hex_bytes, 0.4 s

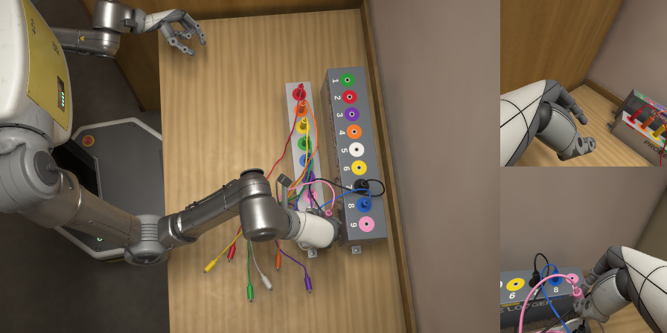R 170 1218 184, 26 91 33, 88 -8 -47, 2, tips 16 37 134, 17 62 136, 7 48 68, -11 46 60. L -151 1300 658, 66 51 -56, -65 0 -76, 12, tips 15 -30 134, 17 -71 135, 7 -47 80, -11 -44 71. Base. Camera 1460, -1 97 24, 100 1 0

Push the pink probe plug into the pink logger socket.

8E9B359A87FFB2397AFFF8028297E38087E67ED8008008008008008007FE7FD7FE800800800E1C800800800800800800800800800800800800800800800
